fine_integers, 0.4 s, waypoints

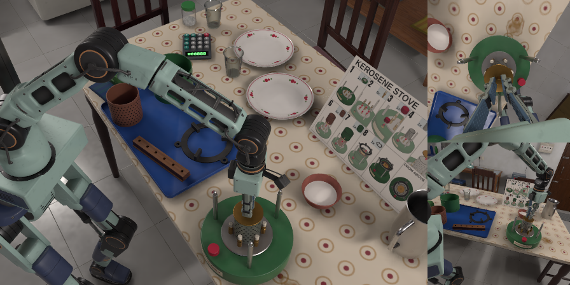R 629 101 954, 1 0 -100, 12 -99 0, 15. Base. Camera 803 -515 1958, -26 60 -76, 93 38 -2
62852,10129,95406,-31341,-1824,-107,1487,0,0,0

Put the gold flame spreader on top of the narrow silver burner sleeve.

62873,10144,95406,-31340,-1824,-118,2806,-15,17,1
